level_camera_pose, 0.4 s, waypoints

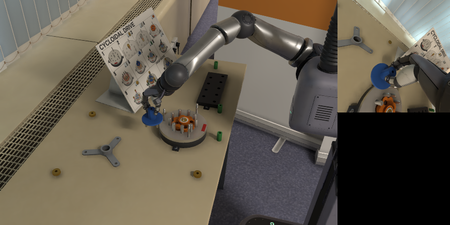R -59 769 1007, 0 100 0, -74 0 67, 18, tips 13 24 104, 20 56 105, 5 54 105, -8 36 47. Base. Camera 903, 0 61 79, 100 0 0
R485692502500600500426500567018t500500500i500500500m500500500r500500500 B500500500

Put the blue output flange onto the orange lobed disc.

R493684504501600500435501576003t501511497i499493499m500495498
